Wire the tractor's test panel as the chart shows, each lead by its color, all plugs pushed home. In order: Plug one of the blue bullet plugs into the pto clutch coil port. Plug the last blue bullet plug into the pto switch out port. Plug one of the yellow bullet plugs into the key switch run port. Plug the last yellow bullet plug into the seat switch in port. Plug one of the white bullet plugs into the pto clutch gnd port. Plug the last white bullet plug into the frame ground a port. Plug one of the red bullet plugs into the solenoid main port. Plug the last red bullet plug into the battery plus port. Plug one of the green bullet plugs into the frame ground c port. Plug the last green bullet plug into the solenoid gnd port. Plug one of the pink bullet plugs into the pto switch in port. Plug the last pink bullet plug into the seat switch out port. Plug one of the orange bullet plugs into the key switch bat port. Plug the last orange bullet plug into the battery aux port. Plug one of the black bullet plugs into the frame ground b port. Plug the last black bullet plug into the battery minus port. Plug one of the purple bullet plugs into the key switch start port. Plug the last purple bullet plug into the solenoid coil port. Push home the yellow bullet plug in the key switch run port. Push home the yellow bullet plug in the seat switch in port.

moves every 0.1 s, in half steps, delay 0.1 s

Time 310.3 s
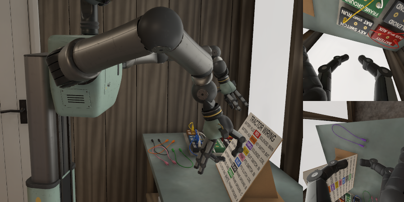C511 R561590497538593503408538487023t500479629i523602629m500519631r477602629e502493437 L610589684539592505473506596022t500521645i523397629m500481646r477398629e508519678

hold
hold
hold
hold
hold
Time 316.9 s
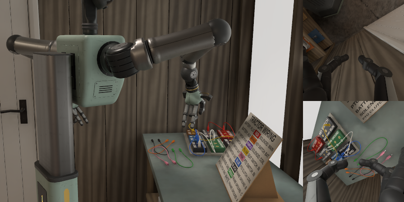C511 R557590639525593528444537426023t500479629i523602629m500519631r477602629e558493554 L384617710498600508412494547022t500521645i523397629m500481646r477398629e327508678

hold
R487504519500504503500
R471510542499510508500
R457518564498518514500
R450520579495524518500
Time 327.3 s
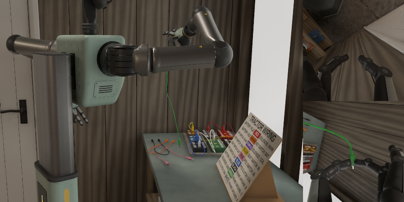C511 R529509679465546582458415530005t500486629i523585642m500509631r477585641e561513556 L384617710498600508412494547022t500521645i523397629m500481646r477398629e327508678

hold
hold
hold
hold
hold
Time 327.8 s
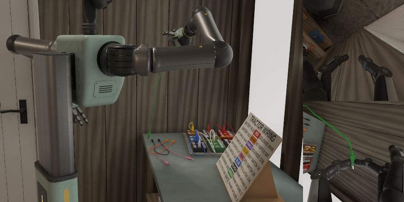C511 R529509679465546582458415530005t500486629i523585642m500509631r477585641e561513556 L384617710498600508412494547022t500521645i523397629m500481646r477398629e327508678

hold
hold
hold
hold
hold
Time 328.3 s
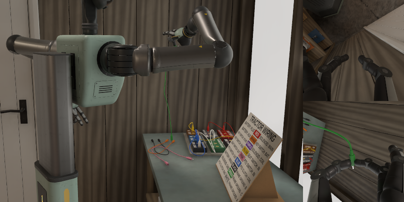C511 R529509679465546582458415530005t500486629i523585642m500509631r477585641e561513556 L384617710498600508412494547022t500521645i523397629m500481646r477398629e327508678

hold
hold
hold
hold
hold
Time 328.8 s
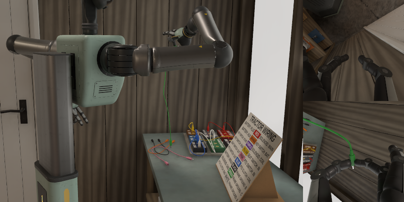C511 R529509679465546582458415530005t500486629i523585642m500509631r477585641e561513556 L384617710498600508412494547022t500521645i523397629m500481646r477398629e327508678

hold
hold
hold
hold
hold
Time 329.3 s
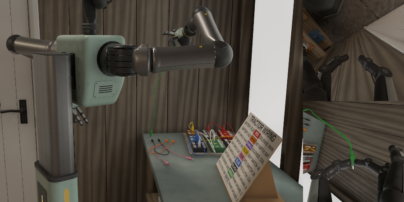C511 R529509679465546582458415530005t500486629i523585642m500509631r477585641e561513556 L384617710498600508412494547022t500521645i523397629m500481646r477398629e327508678

hold
hold
hold
hold
hold
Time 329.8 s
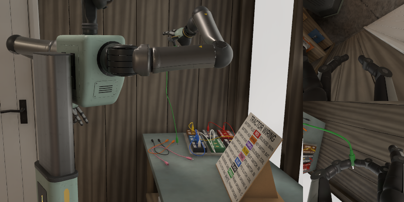C511 R529509679465546582458415530005t500486629i523585642m500509631r477585641e561513556 L384617710498600508412494547022t500521645i523397629m500481646r477398629e327508678

hold
hold
hold
hold
hold
